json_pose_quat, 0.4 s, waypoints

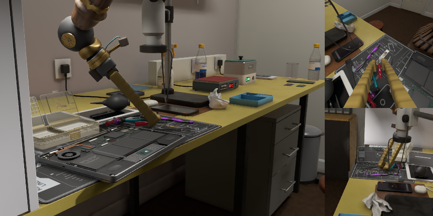R 846 -256 28, -44 -47 -77, -73 69 0, 19. Camera 305 569 274, 51 -84 -22, -86 -52 0
{"arm": {"position": [0.846, -0.256, 0.028], "rotation": [0.314, 0.373, -0.863, 0.135], "gripper": 0.019}}

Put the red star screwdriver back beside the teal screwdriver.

{"arm": {"position": [0.840, -0.261, 0.040], "rotation": [0.310, 0.399, -0.850, 0.145]}}
